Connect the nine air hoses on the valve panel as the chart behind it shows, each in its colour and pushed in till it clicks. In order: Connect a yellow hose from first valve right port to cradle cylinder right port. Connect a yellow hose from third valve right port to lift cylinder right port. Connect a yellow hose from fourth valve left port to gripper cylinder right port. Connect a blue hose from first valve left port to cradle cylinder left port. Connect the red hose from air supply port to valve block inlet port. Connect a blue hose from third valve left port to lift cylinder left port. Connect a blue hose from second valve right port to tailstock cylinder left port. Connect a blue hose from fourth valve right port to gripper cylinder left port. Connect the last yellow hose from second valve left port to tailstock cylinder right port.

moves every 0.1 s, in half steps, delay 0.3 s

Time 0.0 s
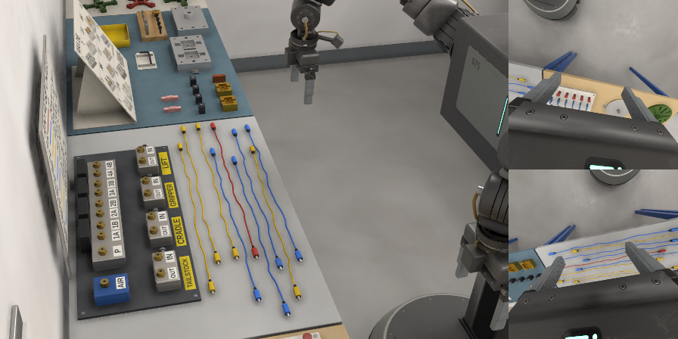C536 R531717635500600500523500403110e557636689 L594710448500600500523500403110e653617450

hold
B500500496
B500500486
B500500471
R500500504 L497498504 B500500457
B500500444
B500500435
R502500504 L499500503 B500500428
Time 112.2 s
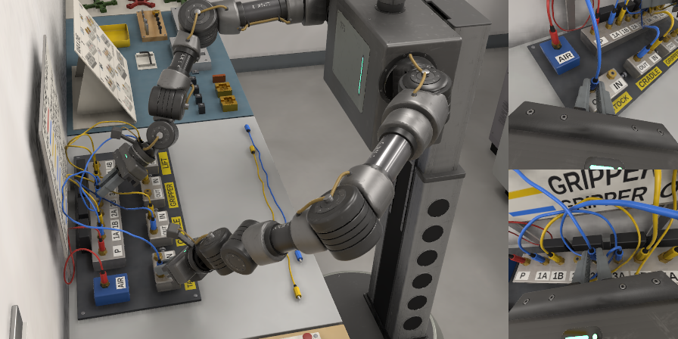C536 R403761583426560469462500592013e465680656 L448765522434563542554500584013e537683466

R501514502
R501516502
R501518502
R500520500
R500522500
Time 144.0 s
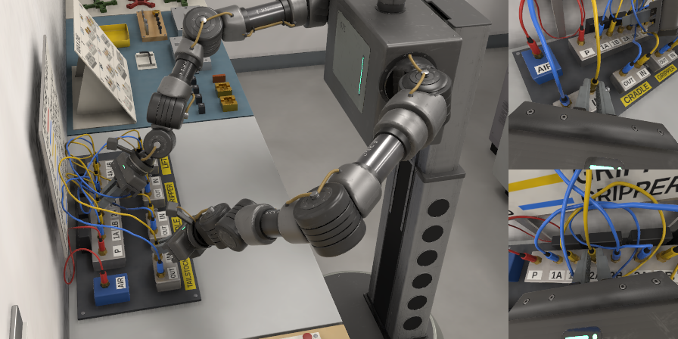C536 R405762574430565471462500592012e468680644 L445762535430562536546500589012e531686471

R503524501 L502524499
R503524501 L502528499
R503528501 L502530499
R503530501 L502534499
R503532501 L500530500
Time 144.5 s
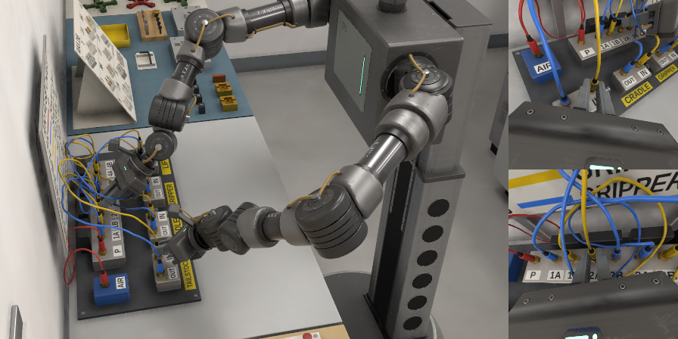C536 R405763574429564471462500593012e468682644 L445763535429560536546500589012e532687471

R503526501
hold
hold
R502514499 L502516499
R502504499502500495510 L502504499496502493510
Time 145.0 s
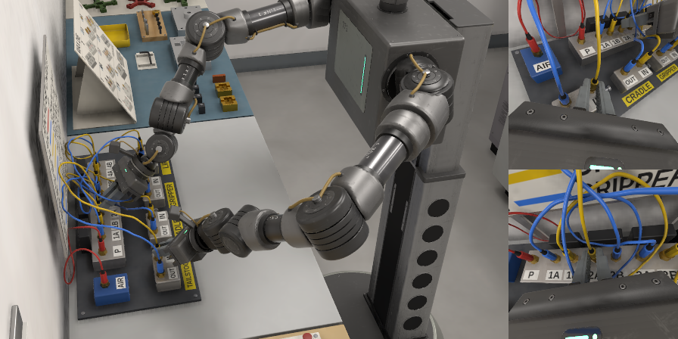C536 R405765574428563471462500593012e468683643 L445764535429560536546500589012e532689471

R502502499502500495509 L502502499496502493509
hold
L501498502499500498500
hold
hold
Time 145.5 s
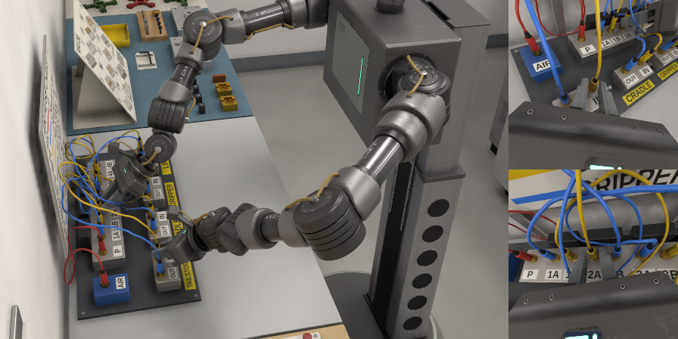C536 R405765574430565471462500593021e468682644 L445765535431562536546500589021e532687471

hold
hold
hold
R506476504 L502486499
R512450505 L505468497e502476495
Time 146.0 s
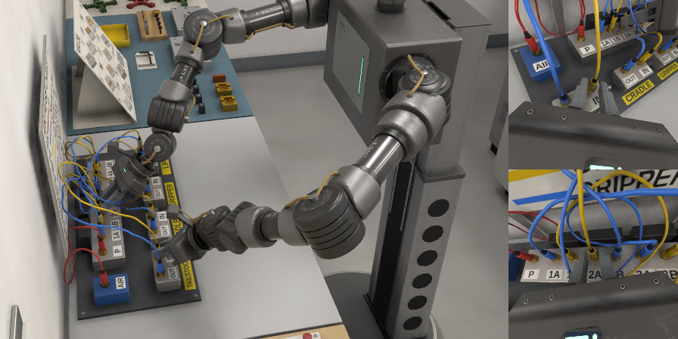C536 R405765573430566471462500593021e468682644 L446764535431563536546500589021e531687471

R522418509 L510446497e511460486
R535404512500498500500 L514436497e514456484
R546396515499494503500 L516430496e520454481
R553398516497488504500 L516428496501498502500
R566408520496484506500 L516428496502496504500
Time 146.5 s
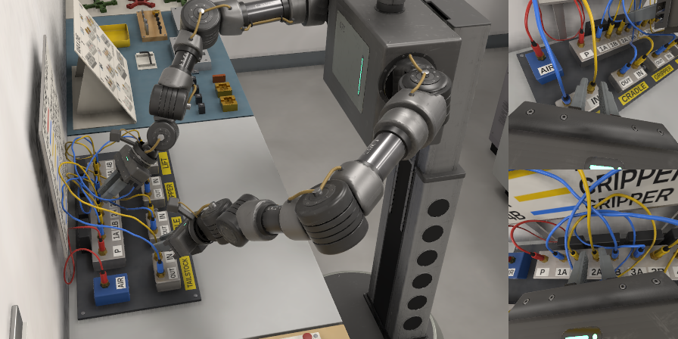C536 R409752575430565471462500592021e466671648 L447756534431562536546500589021e533681469

R576418527496482506500e498428557 L517428498503494505500
R588436536496480506500e499440565 L518428500503492505500
R592450545495480507500e500452567 L523430502503490505500
R594472558495480507500e499470574 L530432505504492507500
R591490566496480506529 L538442508504492507529
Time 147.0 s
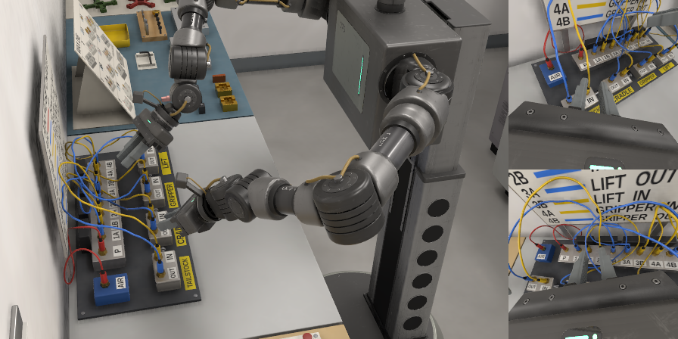C536 R426730580431561460450501587021e465654662 L451738533427560534543500590021e539672464

R583508577496480506500 L547466510504492507500
R573520582495480507500 L556492510503492505500
R555530587496482504500 L555518506503492505500
R538530584496484504500 L546528502501494506500
R524528573 L536534500502496504500
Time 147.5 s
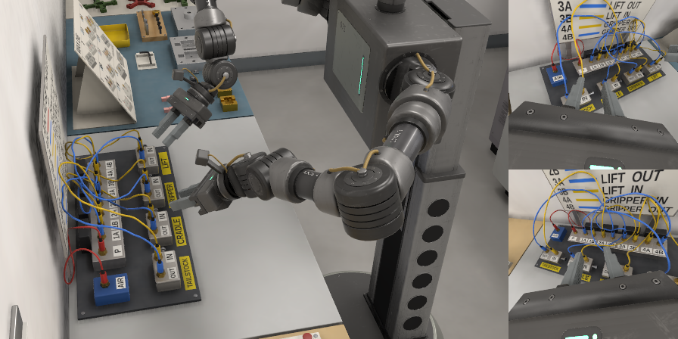C536 R447728596436555447437500577050e464654683 L461727535422555530536500593047e546669461

R513522556497494504500 L525528496501498502500
R506512530 L516516496
R502506513 L506508495
hold
hold
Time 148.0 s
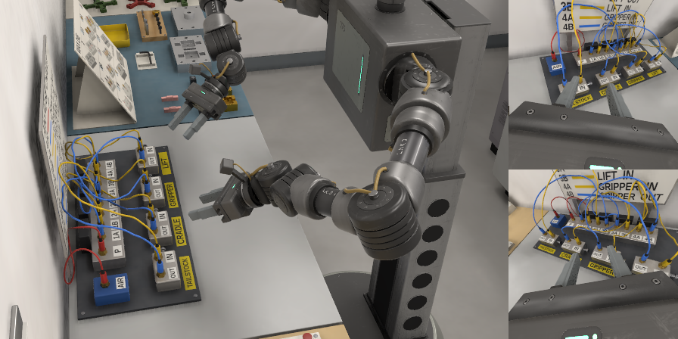C536 R453734611438552441431500572050e471674713 L469734535420552528533500594050e552677458

hold
hold
hold
hold
hold
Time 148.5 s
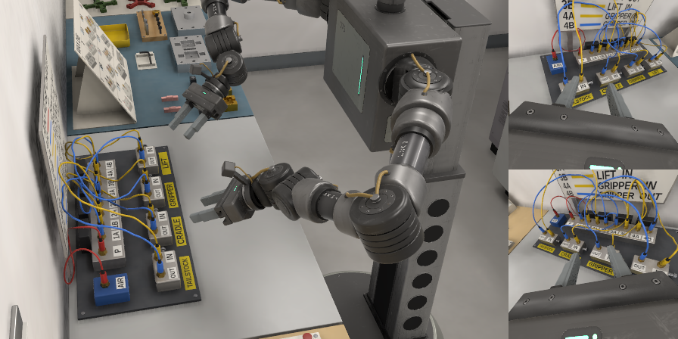C536 R452734611439552441431500572050e471674714 L469734535420552528533500594050e553677458

hold
hold
hold
hold
hold
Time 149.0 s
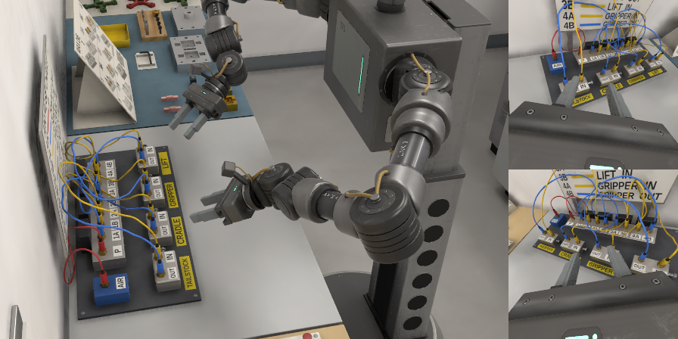C536 R452734611439552441431500572050e471674714 L469734535420552528533500594050e553677458

done
